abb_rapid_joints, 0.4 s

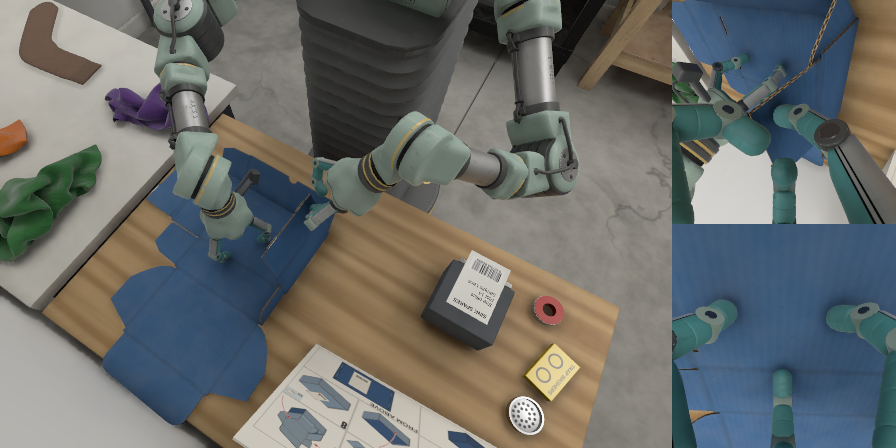R joints 78 3 -89 49 -130 99 136, 608 -28 16, 0 -1 -100, 50 87 -1, 73, tips 0 -48 146, 37 23 145, -37 20 146. L joints 50 37 -39 111 -139 101 138, 521 113 140, 27 -55 -79, -34 72 -61, 10, tips 0 -1 146, 17 -10 108, -17 -9 109. Torso joints 326. Base. Camera 765 308 731, -36 -23 -90, -51 86 -1
T_ROB_R: MoveAbsJ [78.0,3.0,-89.4,49.2,-129.8,99.2,136.3], vmax, fine, tool0;
T_ROB_R: g_MoveTo 72.9;
T_ROB_R: Set_thumb [0.0,-47.8,146.2];
T_ROB_R: Set_index [36.8,23.2,144.6];
T_ROB_R: Set_middle [-37.2,19.8,145.8];
T_ROB_L: MoveAbsJ [50.2,36.8,-38.7,110.7,-138.7,101.4,138.3], vmax, fine, tool0;
T_ROB_L: g_MoveTo 10.1;
T_ROB_L: Set_thumb [0.0,-0.8,146.4];
T_ROB_L: Set_index [16.7,-9.6,108.2];
T_ROB_L: Set_middle [-16.7,-9.3,108.6];
Set_torso [326.3];
Set_base [0.0,0.0,0.0];

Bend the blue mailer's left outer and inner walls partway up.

T_ROB_R: MoveAbsJ [75.6,3.1,-89.2,48.6,-130.2,96.6,136.8], vmax, fine, tool0;
T_ROB_R: g_MoveTo 58.1;
T_ROB_R: Set_thumb [0.0,-40.2,146.5];
T_ROB_R: Set_index [35.7,20.0,147.0];
T_ROB_R: Set_middle [-35.2,20.3,146.6];
T_ROB_L: MoveAbsJ [46.7,47.0,-35.4,105.7,-130.5,100.1,126.4], vmax, fine, tool0;
T_ROB_L: g_MoveTo 10.9;
T_ROB_L: Set_thumb [0.0,-1.8,145.4];
T_ROB_L: Set_index [16.8,-9.7,108.2];
T_ROB_L: Set_middle [-16.7,-9.5,109.4];
Set_base [0.0,-0.1,0.0];
